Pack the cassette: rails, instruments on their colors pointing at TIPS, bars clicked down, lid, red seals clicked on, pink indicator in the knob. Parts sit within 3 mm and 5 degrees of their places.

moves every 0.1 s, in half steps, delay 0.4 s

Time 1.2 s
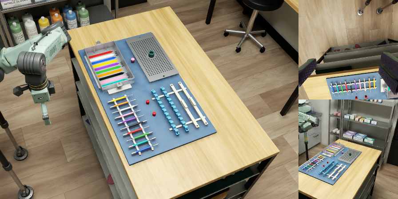C553 R421753424500600500473500596120e419734504

hold
B502498501
B507493503
B514487506
B521480509
B528473512
B534468514
B539463516
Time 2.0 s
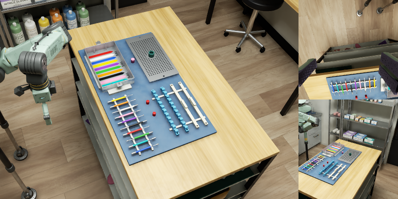C553 R425753424500600500472500596120e422734503

B542460517
B544459519
B545458519
B545458519
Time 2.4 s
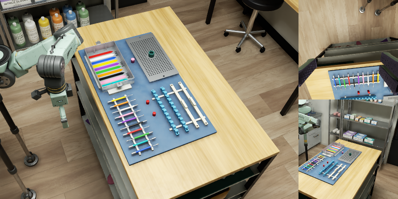C553 R446753420500600500468500595120e437734500

B544459518
B541462517
B536466515
B532469514
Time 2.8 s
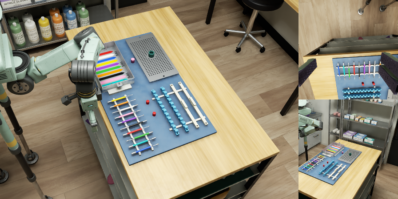C553 R468753418500600500464500593120e458734497

B527474512
B521480509
B513488505
hold
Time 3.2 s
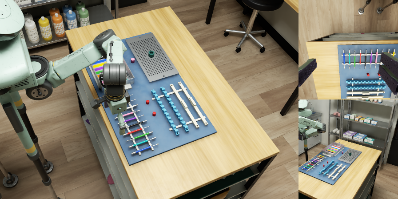C553 R492753416500600500459500591120e476734495

hold
hold
hold
hold
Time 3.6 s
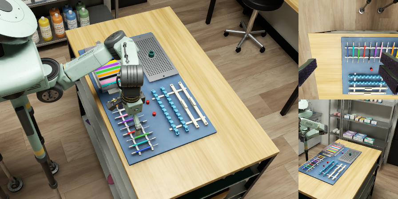C553 R499753415499600500458500591120e484734494

hold
hold
R508500510500492500460
R517500524500482500460
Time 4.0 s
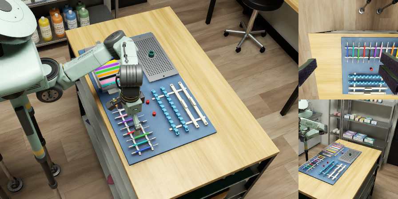C553 R498753415500600500458500591120e483734494

R531500546500464500460
R544500567500448500460
R557500583500436500460
R563500592500430500460
R563500592500428500460e468490553
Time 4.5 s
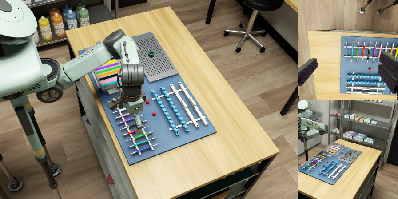C553 R501753419500600500450500587111e482734498

R564502593503426499460e467488548
R563508592503428499460e472492541
R564518590501428498465e475500539
R559536587501432498500e480510540
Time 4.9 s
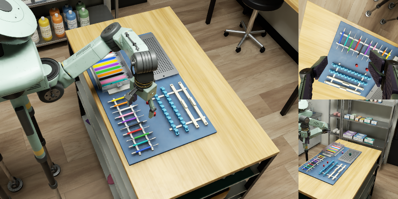C553 R512753436500600499417500556076e477733510

R555554579500438500500e485518539
R547574569500448500500
R539588556501456498500
R530600545501466498500
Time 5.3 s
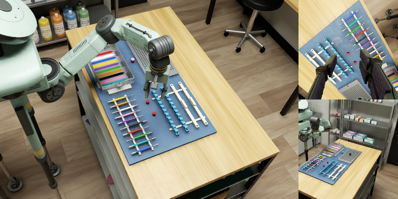C553 R525755454500600500400500507040e472733518

R523606533501474498500e498542535
R517610524500482500500e498540530
R512610518500486500500
R508602510500492500500
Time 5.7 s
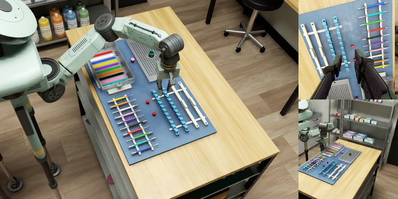C553 R534771468500600500404500472027e471740526

R504594505500494500500
R501568503
R499542502
R500518500
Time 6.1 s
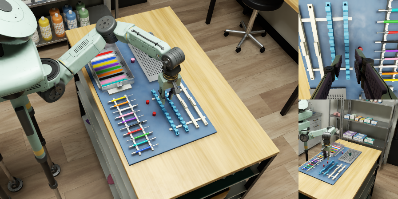C553 R538796473499600500409500459027e471749532

hold
hold
hold
hold
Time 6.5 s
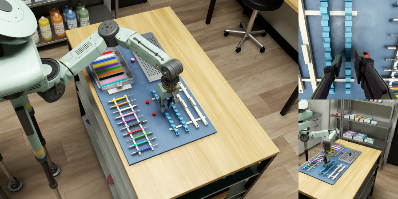C553 R538806473499600500409500458027e472755533

hold
R500506500
R500514500501500498500
R500526500e498504503
R500532500
R500528500
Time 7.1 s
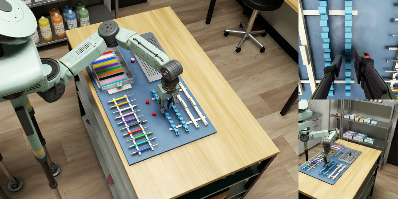C553 R538807473500600500409500458027e472755533

R500520500500500500473
R500510500
R500506500
hold
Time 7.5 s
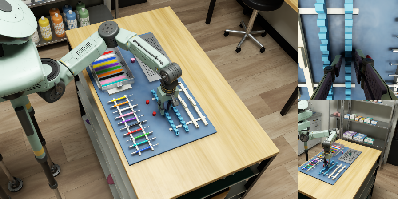C553 R538812473500600501409500458027e472757534

hold
R500490500
R497474501
R492446504
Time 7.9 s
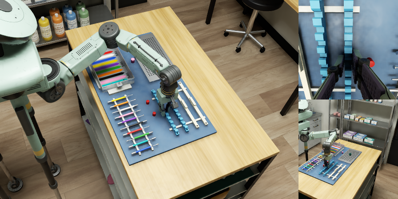C553 R538814473500600501409501458014e472757534

R483426515e478464507
R462428534e459462525
R438440552e438470544
R422458563e421482557
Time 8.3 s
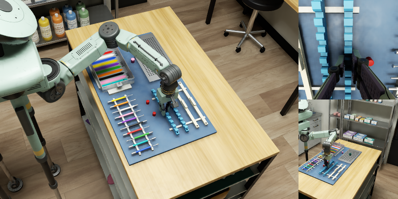C553 R538810473500600501409500458013e471755534

R416476568e416494558
R413490573e407502560
R413496573e405510556
R414500572e401512551
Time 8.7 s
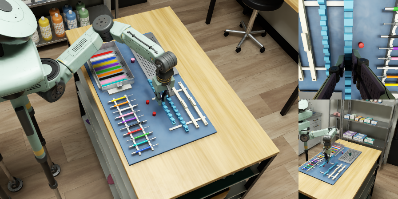C553 R526796482501600500409501458013e460749542

R415502570e399516544
R411504572e392512537
R411504572e378492525
R415504570e377492517
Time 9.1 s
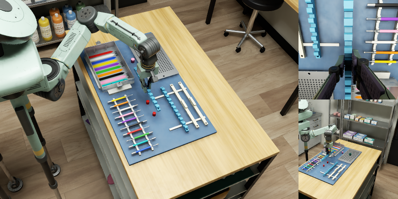C553 R511794495501600501409502458013e440750554

R415504570e382510513
R414508572e377508502
R413510573e373500490
R412512571e379512485
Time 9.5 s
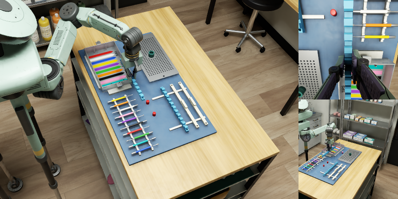C553 R493795510501600501409501458013e416751559

R416514568e391532485
R424522564e396514474
R434526557e410504469
R455526537e440506478
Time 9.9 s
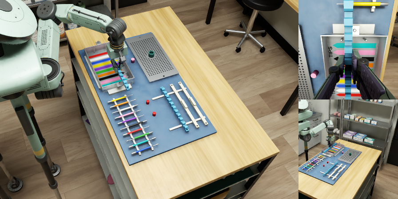C553 R475797525501600501409501458013e390753559

R476524520e470516491
R493516507e491508499
hold
hold
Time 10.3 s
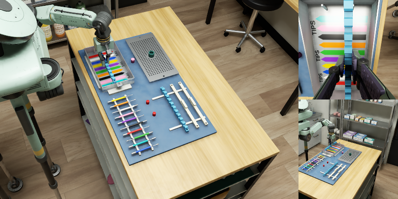C553 R460801537501600500409501458013e372757554

hold
R500506500
R502514501
R502520501
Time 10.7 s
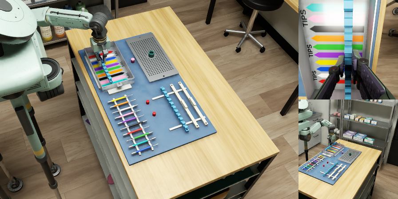C553 R459804538500600501409501458013e371758553

R500522500
R500532500
R500538500
R501538498
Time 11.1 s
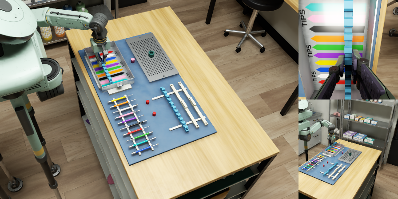C553 R459806539500600501409501458013e371759554

R500526500
R500514500
hold
hold
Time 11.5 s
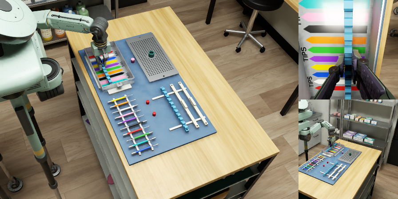C553 R459813539500600501409501458013e371762555

R498502499500500500510
hold
hold
hold
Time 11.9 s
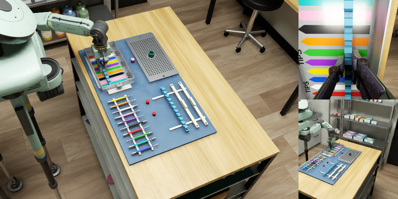C553 R459815539500600501409501458013e370763555

hold
hold
R502486501
R503468499
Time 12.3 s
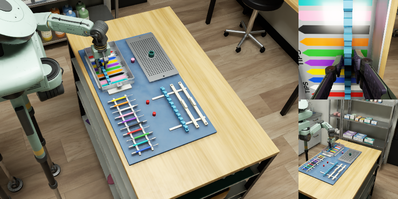C553 R459815538501600501409501458023e370764555

R509440494e512462496
R519422486
R546424469
R571442454
R589466442
R595484437500500500505e614456511
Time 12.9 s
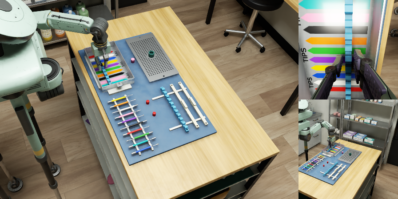C553 R460807538501600501409501458023e373757554

R596496435e614462504
R597500433498500499500e616468498
R598502436e622494499
R599502435e628514498
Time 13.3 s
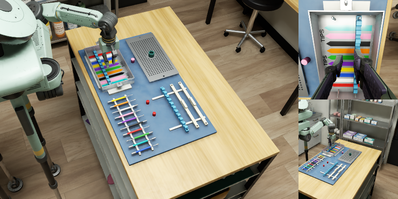C553 R475796528500600501409501458023e394747557

R600506433
R599506435
R598506436
R598506436
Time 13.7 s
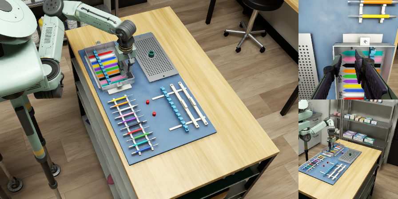C553 R495796515500600500409500458028e419744557

R599510435
R598512436e598504446
R598516436e595506439
R595518439e588510437
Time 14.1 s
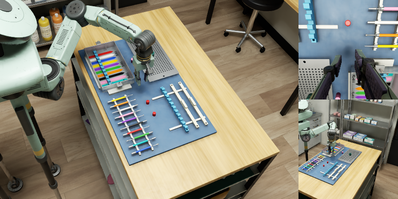C553 R515797501499600500409500458028e443744549

R589526442e579518438
R579532450
R554534467
R527528485
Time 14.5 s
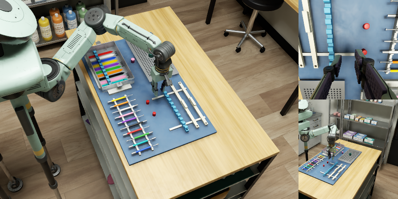C553 R535799487499600500409499458028e463745537

R511518495
hold
hold
hold
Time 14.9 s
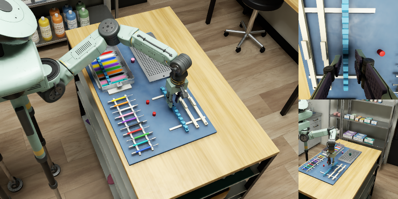C553 R548805478499600500409500458028e474750528

hold
hold
R500506500
R500514500
R499526502
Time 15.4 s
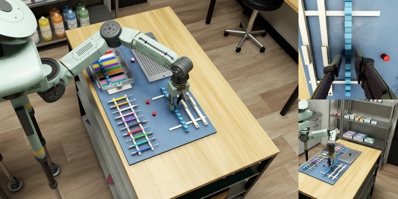C553 R549807478500600500409500458028e474750528

R501532503
R502528501
R500520500500500500472
R498510499
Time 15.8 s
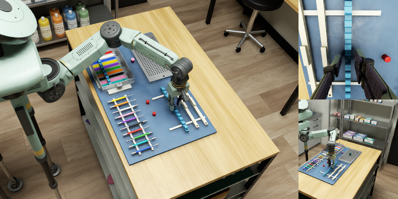C553 R549809478500600500409500458028e475752529

R500506500
hold
hold
R500488500e497488498
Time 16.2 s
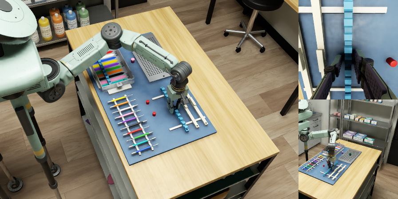C553 R549814478500600500409500458020e475754530

R499472502e494480498
R486446513e481470506
R472430527e468466519
R447436548e446466540
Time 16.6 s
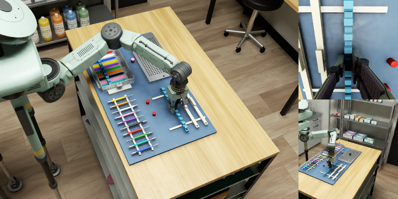C553 R549813478500600500409500458013e475754529

R427456564e427474556
R415476577e410482567
R412488578e407490564
R412496578e405496561
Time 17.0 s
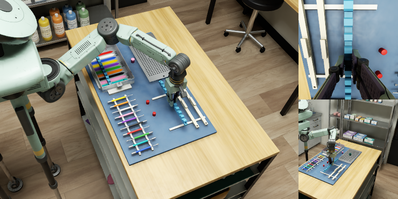C553 R544801483501600500409501458013e468747533

R411500579e401502555
R411502579e397506550
R410502581e394508544
R412502578e395510536
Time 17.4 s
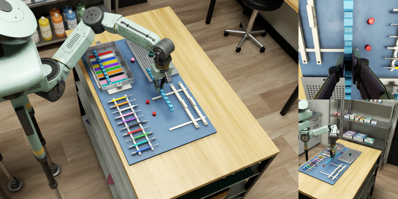C553 R526798499501600500409501458013e449744546

R412504578e395516529
R411504579e391520524
R414506579e392520515
R414508579e391522510
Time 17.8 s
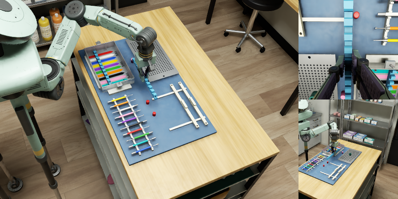C553 R508798515501600500409501458013e428746556

R415510577e396524503
R418512572
R426516565
R448518547
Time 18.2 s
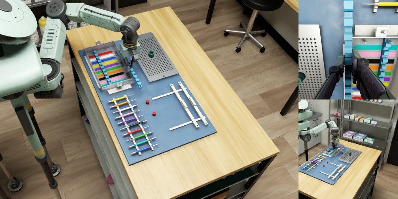C553 R490799531501600500409501458013e405750560

R469518527
R488512511
hold
hold
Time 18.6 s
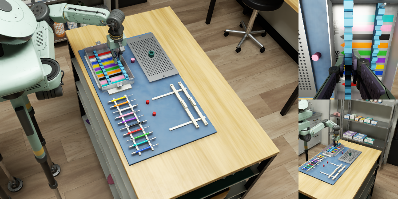C553 R475803545501600500409501458013e387756559

hold
R501508498
R500516500
R500520500
R500522500
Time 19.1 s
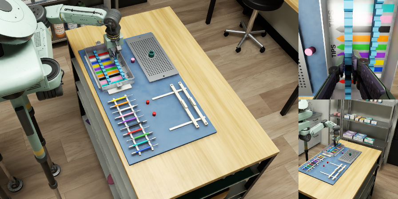C553 R474804545500600500409501458013e386757559

R500530500
R500540500e499512502
R500538500
R500526500
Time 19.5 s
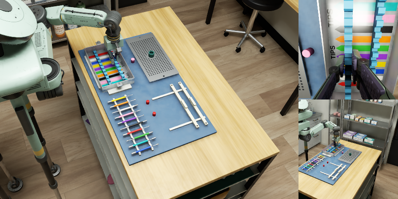C553 R474808545500600500409501458013e385759559

R500512500
hold
hold
R500500500500500500510
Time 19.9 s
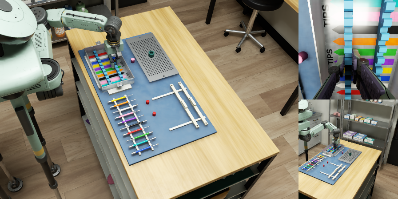C553 R474815545500600500409501458013e385762560

hold
hold
hold
hold
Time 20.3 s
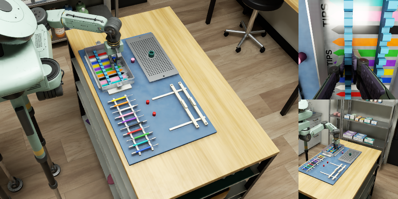C553 R474815545500600500409501458015e385762560

hold
R500488500
R501470498500502500500
R501440491500508500500
R505420479500516500500
R510420454500538500500e527464497
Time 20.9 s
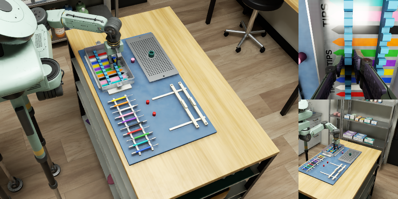C553 R474815545500600500409500458023e385762560

R514438427499558502500e542474502
R517464412499572502500e550490508
R519482406500576500497
R518496408500576500500e555488504
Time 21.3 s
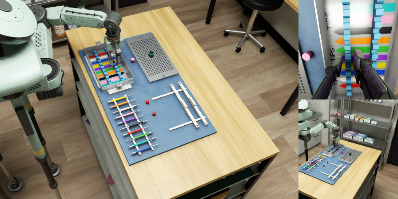C553 R475802542501600501406501466023e388756559

R518500408499574502500e554474499
R519504406499576502500e566484499
R519508406499576502500e577504505
R518516410497574501500e585518503
